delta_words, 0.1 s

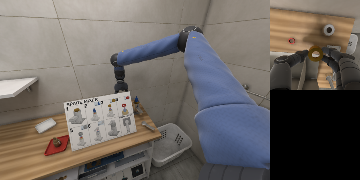R -110 487 706, 2 100 3, 93 -3 36, 39, tips 0 -31 176, 15 30 178, -15 31 178. Base. Camera 615, 0 48 88, 100 0 0

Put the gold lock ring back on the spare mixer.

R right 34 up 43 away 1 ccw 2 close 15t500513496i500491497m500489498 B500500500
